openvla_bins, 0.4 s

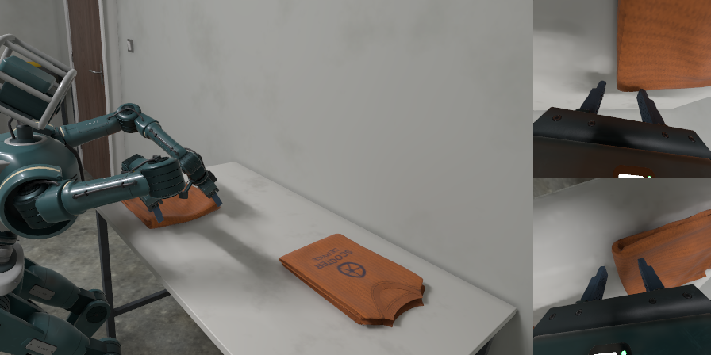R -369 119 1336, 10 73 68, -63 -48 61, 55. L -194 76 1483, 28 59 76, -61 -50 62, 56. Base. Camera 1491, 8 -93 -37

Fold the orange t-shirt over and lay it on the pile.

127 146 137 126 129 126 127 127 146 137 125 128 126 129 128 128 128
